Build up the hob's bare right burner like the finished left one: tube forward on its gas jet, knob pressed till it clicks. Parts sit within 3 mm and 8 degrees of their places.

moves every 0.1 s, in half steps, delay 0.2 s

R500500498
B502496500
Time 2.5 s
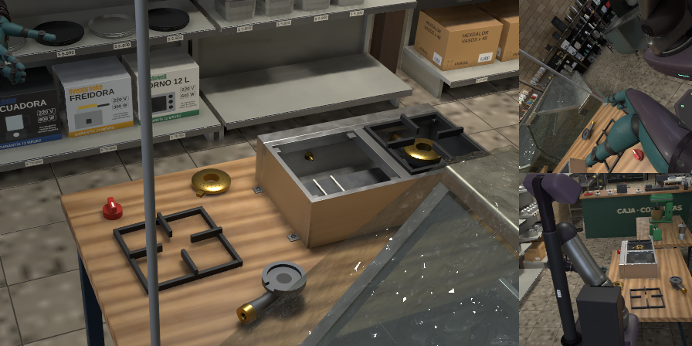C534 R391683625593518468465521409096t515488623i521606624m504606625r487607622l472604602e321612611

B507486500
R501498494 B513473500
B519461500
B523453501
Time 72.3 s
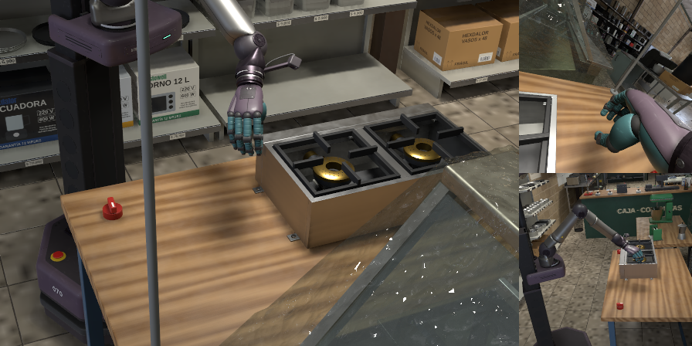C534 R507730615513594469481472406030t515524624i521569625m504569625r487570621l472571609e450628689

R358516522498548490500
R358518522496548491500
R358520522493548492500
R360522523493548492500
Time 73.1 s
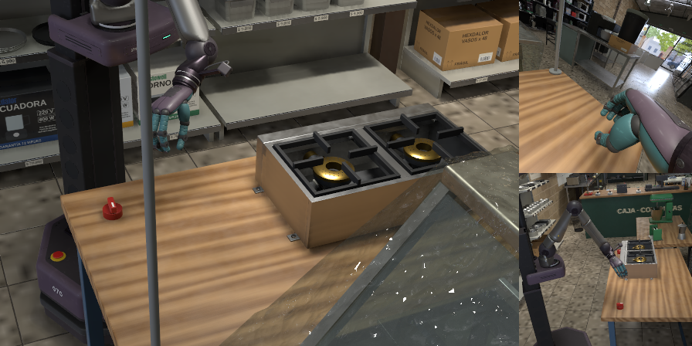C534 R460736622504591459431473432030t515524624i521569625m504569625r487570621l472571609e441621692

R376530522487542495500e489520469
R392528517488536496500
R422528503503528499500
R451528491519520503500
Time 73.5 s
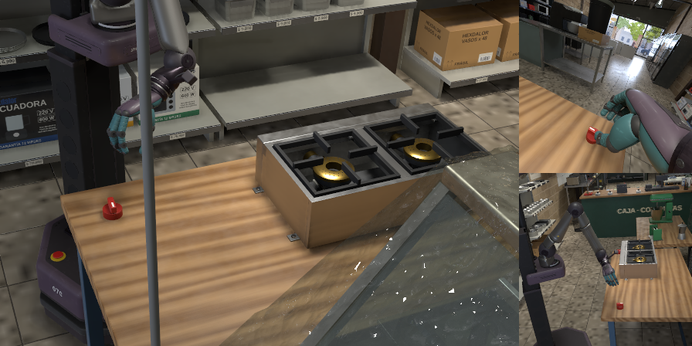C534 R438741626496588452416471455030t515524624i521569625m504569625r487570621l472571609e439623689

R478528477534512504500
R490530472543510504500
R497530467546508503500
R497532467547506504500
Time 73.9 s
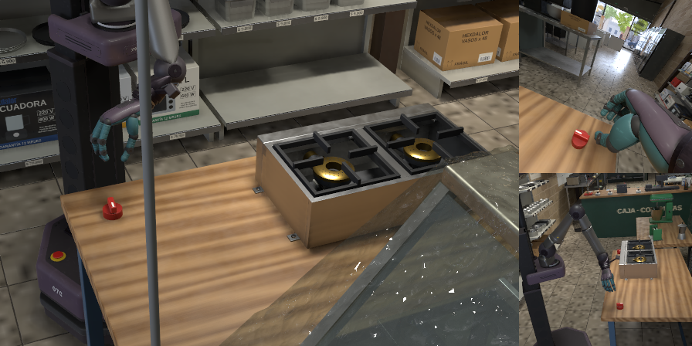C534 R429746624489592463411474462030t515524624i521569625m504569625r487570621l472571609e436626684

R499532466548506502500
R498532465548506502500
R499532466548506502500
R497534467547506504500
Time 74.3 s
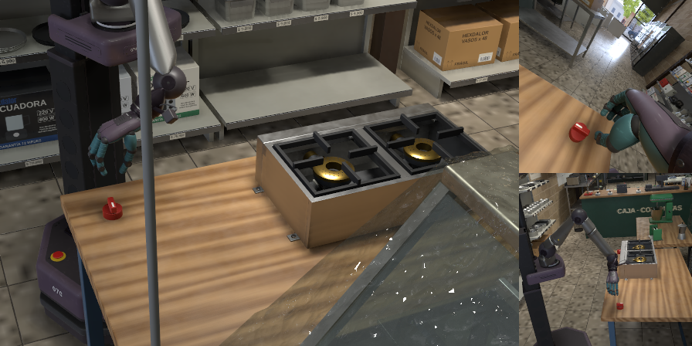C534 R429752619486599490410484460030t515524624i521569625m504569625r487570621l472571609e432631678

R499534468547506504500
R499534468547506504500
R497530471544506502500
R497526476537504503500
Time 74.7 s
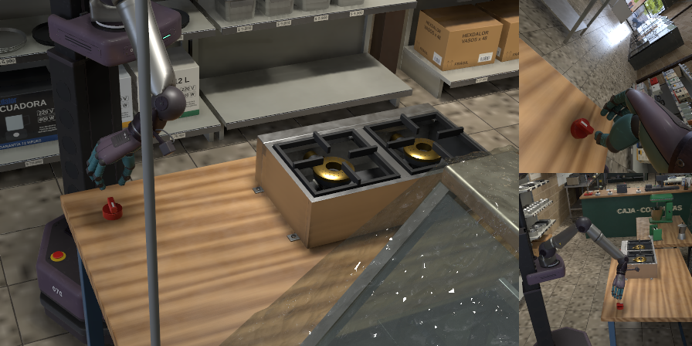C534 R429758614484597519409493460030t515524624i521569625m504569625r487570621l472571609e428642669

R498516486524504501500
hold
R500502500
hold
